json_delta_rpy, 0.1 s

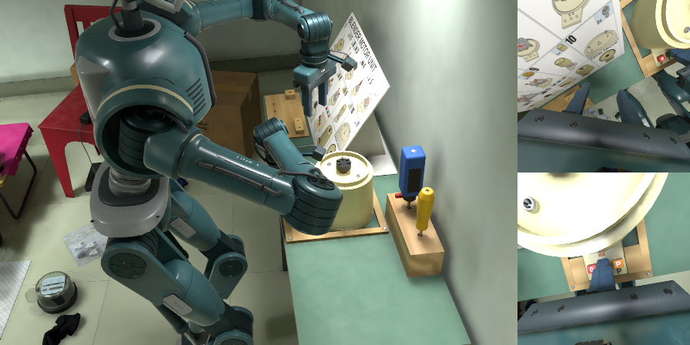R 339 -70 846, 30 -1 -95, -1 -100 1, 0. L 404 126 979, 0 0 -100, -72 -69 0, 50. Base. Camera 217 -1039 1734, 2 78 -63, 99 -8 -7

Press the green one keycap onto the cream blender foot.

{"right": {"position": {"x": 0.2, "y": -0.2, "z": -2.1}}}
